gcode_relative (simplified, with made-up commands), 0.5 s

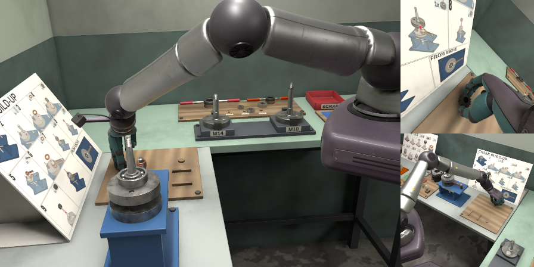R 671 198 22, 0 0 -100, 78 -63 0, 29, tips 15 25 124, 24 68 125, 6 69 125, -10 40 66, -21 39 59. Base. Camera -17 837 491, 50 -77 -40, -84 -53 -4

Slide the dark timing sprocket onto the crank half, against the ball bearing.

G91 G1 X-2.7 Y2.8 Z19.8 A0.0 B0.1 C0.5 S11.9
M100 (thumb) 0.9 7.3 -1.5
M100 (index) -0.6 -5.2 -1.2
M100 (middle) 0.1 -4.7 -1.8
M100 (ring) 0.1 -0.1 -4.2
M100 (little) 0.7 0.6 -3.9
